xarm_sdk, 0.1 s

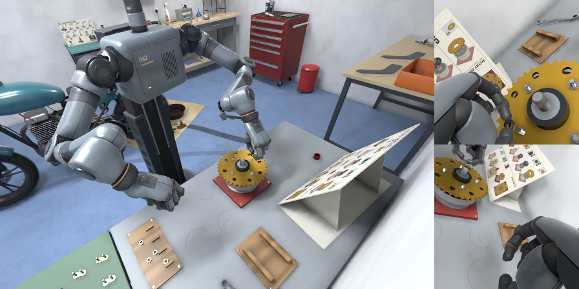R 521 -352 189, 0 0 -100, 77 64 0, 8, tips 18 29 108, 25 63 109, 6 44 75, -13 41 67. L 586 11 125, -1 0 -100, -95 33 0, 2, tips 17 -32 107, 25 -57 109, 6 -44 66, -13 -41 58. Base. Camera 851 -486 668, -51 56 -66, 77 63 -6
right.set_servo_cartesian([521.1, -351.6, 189.1, -179.8, -0.1, 129.6])
right.set_gripper_position(70)
right.move_thumb(17.6, 29.1, 107.6)
right.move_index(25.4, 63.3, 109.1)
right.move_middle(5.6, 43.7, 74.6)
right.move_ring(-13.1, 40.6, 66.5)
left.set_servo_cartesian([586.2, 10.5, 125.0, 179.8, -0.2, -109.1])
left.set_gripper_position(17)
left.move_thumb(17.1, -32.0, 107.3)
left.move_index(24.8, -56.9, 109.3)
left.move_middle(5.6, -43.9, 65.9)
left.move_ring(-13.4, -41.2, 58.4)
base.move(0.0, 0.0, 0.0)

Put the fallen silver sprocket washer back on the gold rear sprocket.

right.set_servo_cartesian([521.1, -351.5, 189.2, -179.8, -0.1, 129.6])
right.set_gripper_position(72)
right.move_thumb(17.6, 29.1, 107.7)
right.move_index(25.9, 63.3, 109.0)
right.move_middle(5.6, 43.7, 74.7)
right.move_ring(-13.2, 40.2, 66.1)
left.set_servo_cartesian([584.8, 10.3, 122.9, 180.1, -0.3, -109.0])
left.set_gripper_position(1)
left.move_thumb(18.1, -34.9, 106.1)
left.move_index(24.9, -53.8, 107.1)
left.move_middle(5.6, -43.9, 66.6)
left.move_ring(-13.2, -40.8, 59.0)
